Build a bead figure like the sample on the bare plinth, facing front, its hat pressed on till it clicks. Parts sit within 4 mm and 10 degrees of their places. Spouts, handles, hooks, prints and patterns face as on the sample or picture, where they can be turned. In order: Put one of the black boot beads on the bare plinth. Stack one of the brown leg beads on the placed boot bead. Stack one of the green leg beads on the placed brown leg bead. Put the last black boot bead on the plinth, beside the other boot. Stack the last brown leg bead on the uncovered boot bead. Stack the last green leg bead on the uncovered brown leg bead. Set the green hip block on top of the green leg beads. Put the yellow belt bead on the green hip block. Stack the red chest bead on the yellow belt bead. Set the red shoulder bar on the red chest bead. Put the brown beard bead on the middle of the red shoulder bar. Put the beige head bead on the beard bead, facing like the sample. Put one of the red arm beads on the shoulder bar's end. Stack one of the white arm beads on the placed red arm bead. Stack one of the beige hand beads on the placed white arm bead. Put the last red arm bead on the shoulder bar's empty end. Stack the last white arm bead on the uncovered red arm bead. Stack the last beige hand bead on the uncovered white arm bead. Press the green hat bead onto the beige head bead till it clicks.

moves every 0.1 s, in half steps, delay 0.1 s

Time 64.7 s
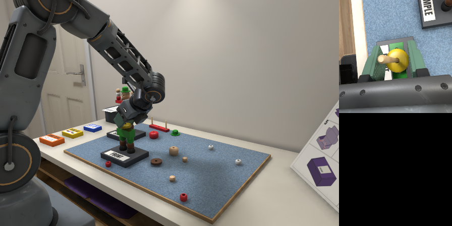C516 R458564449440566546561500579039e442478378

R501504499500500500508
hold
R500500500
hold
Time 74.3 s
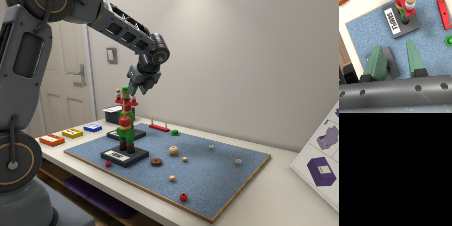C516 R471541472459573554580501560027e443481384

R547558588501512499500
R546560587501512499500
R545562584501512499500
R544564580501510499500
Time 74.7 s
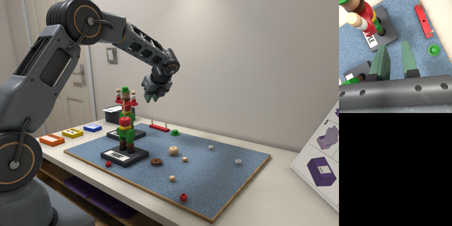C516 R481553491464574557585501553022e452493399

R541566580500510500500
R538564572500510500500
R533558559501508499500
R523542540501506499500
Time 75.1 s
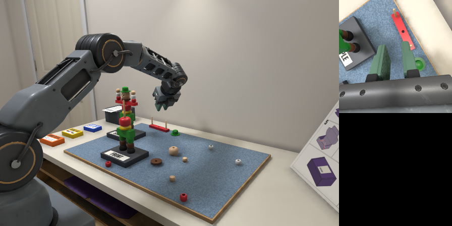C516 R490566507467574559588501548022e459511411

R513528525
R505514510
hold
hold
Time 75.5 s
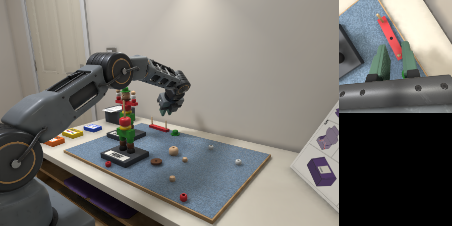C516 R492571511469574559589501546022e461516414

hold
R501518501
R500536503500502500500
R499548501
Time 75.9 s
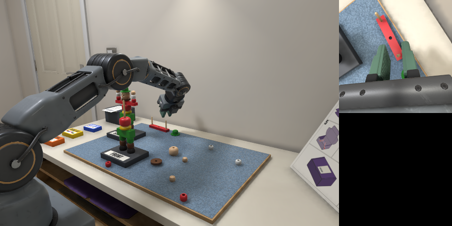C516 R492576512469574560589501545022e461518414

R500546500
R501542499
R500536500500500500478
R499522499
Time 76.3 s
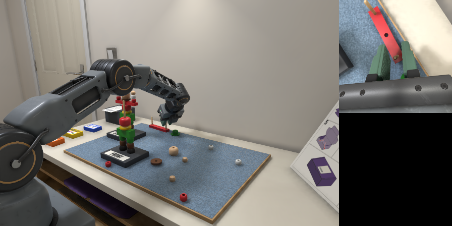C516 R492585512469574560589501545022e462521416

R500512500
hold
hold
hold
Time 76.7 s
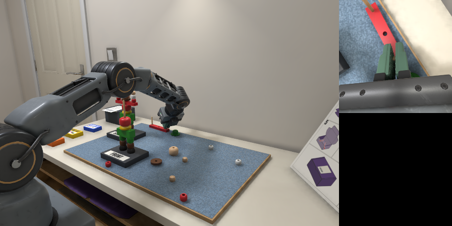C516 R492586512469574560589501545005e462522416

hold
hold
R500482500
R499460499
R498432496
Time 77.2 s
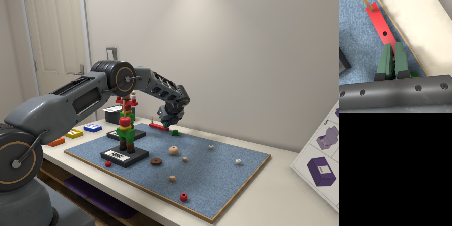C516 R492582512470574560589500545005e462520415

R498410493
R497400489
R495398482500498500500
R492402474
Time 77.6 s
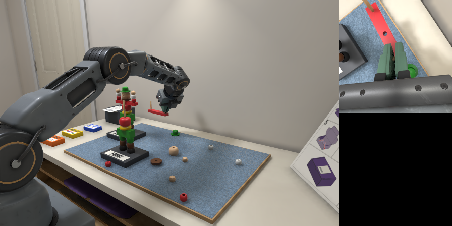C516 R491561509469574560589500545005e459510411

R488406465
R485410454500498500500
R481418443500496500500
R478430432
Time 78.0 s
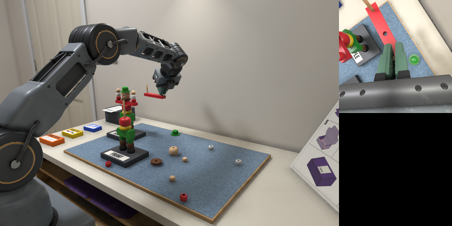C516 R488542499469574559588500547005e454496401

R473440422499496501500
R470452414
R470468411499496501500
R468480404500494500500
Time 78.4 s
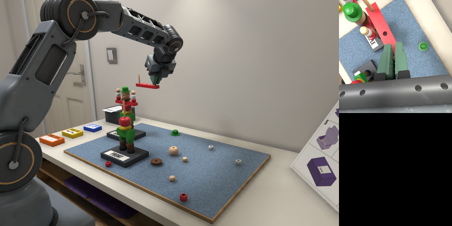C516 R482531481467574559587500549005e445482387

R468492401500494500500
R468502404
R468510407499496501500
R472516415499494501500
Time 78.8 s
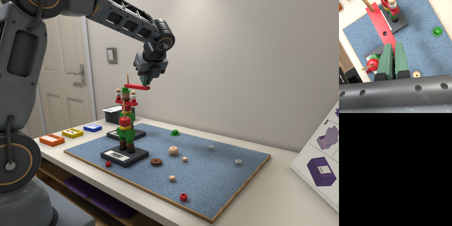C516 R475531459465574558586500551005e435475371

R476518428
R483516447
R490510469499498499500
R495506488
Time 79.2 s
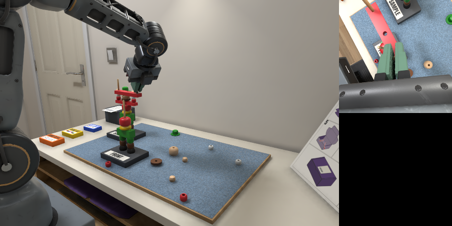C516 R471533447464574557585500553005e429473364

hold
hold
hold
R498502487501500501500
R495504476
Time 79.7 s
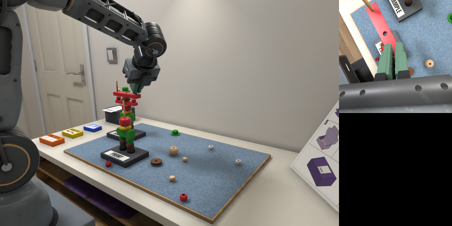C516 R470534447464574557585500553005e428472364

R493504475
R493504481
R495506488
R500508494
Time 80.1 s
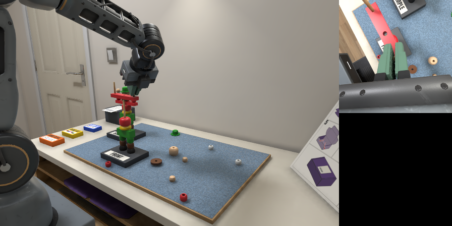C516 R469535442464574557585500553005e426472361

R501512499
R500514500
R500522500
R500532500
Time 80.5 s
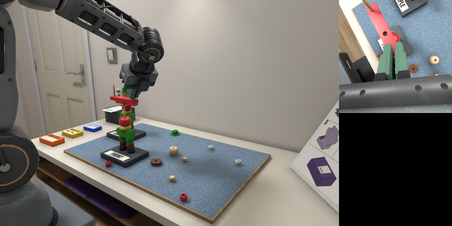C516 R469538441464574557585500553005e427472362

R500540500
R500546500
R500542500
R500536500
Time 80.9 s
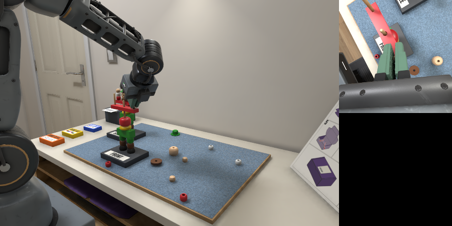C516 R469547442464573557585500553005e430473364

R500522500
R500510500500502500515
hold
hold
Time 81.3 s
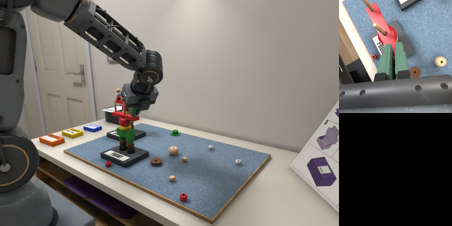C516 R469551442464573558585500553005e431473365

hold
R500500500
hold
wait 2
R500482500
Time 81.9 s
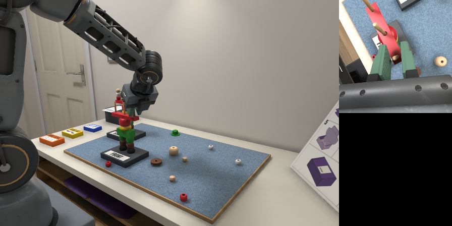C516 R469551442464573558585500553020e431473365

R504464498497498497500
R518456489481496488500
R534462480465494479534
R544486475458494472500
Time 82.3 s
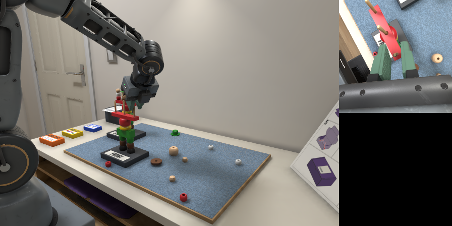C516 R472544440468581549584500554020e429472364

R545518474456494468500
R547548475456494468500
R544572475457494470500
R537590480466494475500
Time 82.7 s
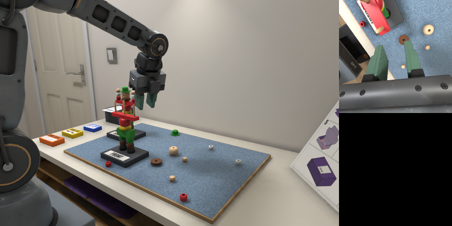C516 R482550434487598518582500558039e433474369

R528600484476496481500
R515606489484498488500
R507604495491498495500
R501594499
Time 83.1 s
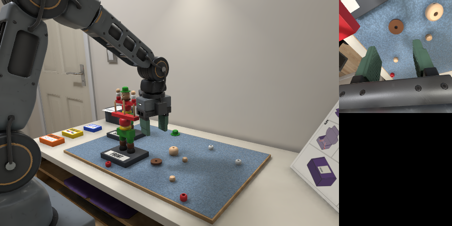C516 R487572431499600501580501560054e441478379

R501580499
R499556499
R499532499
R499514499
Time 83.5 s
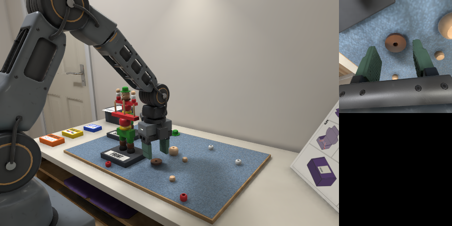C516 R487587431499600500580501560054e446482384

R500504500
hold
hold
R500508500
R501514501
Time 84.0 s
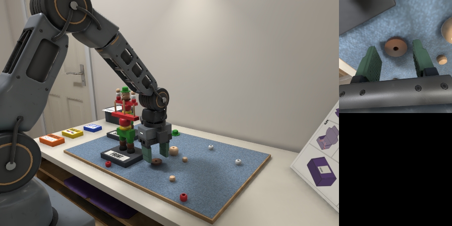C516 R487589431499600500580500560054e446482385

R501518501499500499500
R500516500499500499479
R499512499500500500500
R500508500
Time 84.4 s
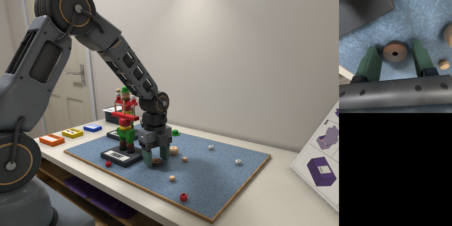C516 R488592431500600499580501560054e447483386

hold
hold
hold
hold
